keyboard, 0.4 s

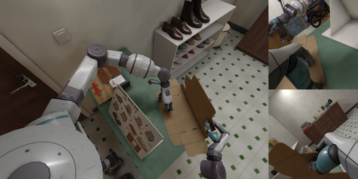R 385 771 211, -19 27 94, 98 1 20, 0, tips 23 46 153, 30 63 154, 6 65 155. L 155 912 392, -7 100 -5, -39 2 92, 69, tips 22 -13 153, 30 -102 155, 6 -102 154. Base. Camera 1735, -6 86 51, 100 7 0

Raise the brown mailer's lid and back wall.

R> d34 r4 w8 i1 q1 j12 L> z4 thumb -1 0 0 middle 0 0 1
